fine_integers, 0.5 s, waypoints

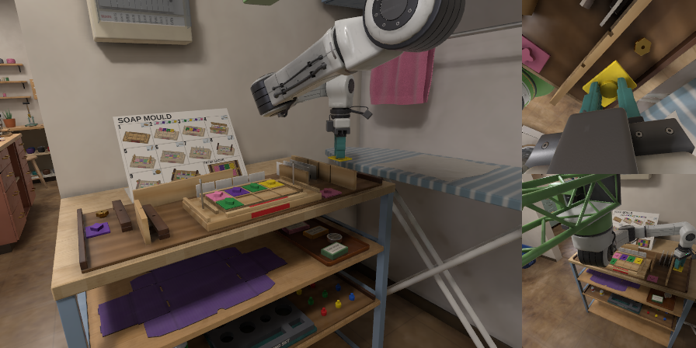R 794 -249 943, 0 0 -100, 87 -50 0, 27. Base. Camera -27 427 1162, 88 -40 -26, -43 -90 -5
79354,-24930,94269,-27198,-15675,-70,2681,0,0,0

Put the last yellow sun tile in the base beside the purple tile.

77160,-15350,98891,-26981,-15979,-73,1284,-1,-6,0
